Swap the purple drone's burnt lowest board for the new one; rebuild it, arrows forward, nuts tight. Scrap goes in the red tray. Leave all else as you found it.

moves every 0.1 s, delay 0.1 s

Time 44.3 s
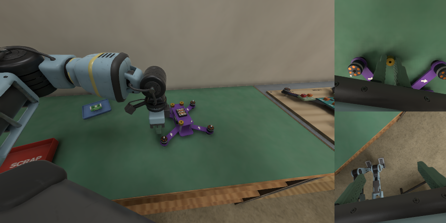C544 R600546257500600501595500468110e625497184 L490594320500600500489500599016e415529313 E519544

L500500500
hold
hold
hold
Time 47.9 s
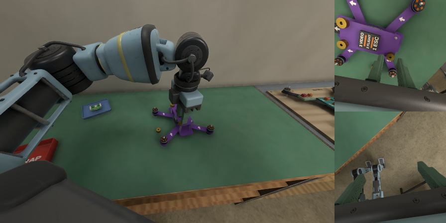C544 R600546257500600501595500468110e625497184 L513574318499600499534500406027e437530316 E519544

hold
hold
L500506500
L500512500
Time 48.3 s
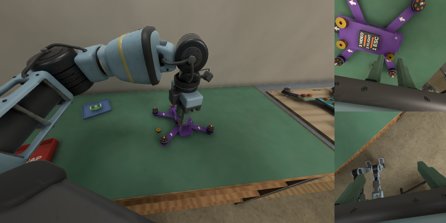C544 R600546257500600501595500468110e625497184 L513575319499600500534500406027e437530317 E519544

L500513500
L500509500
L500505500
hold
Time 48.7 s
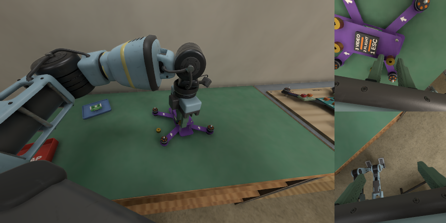C544 R600546257500600501595500468110e625497184 L513579319499600499534500406027e436532317 E519544

hold
L500500500501500499481
hold
L500500500500500500500
hold
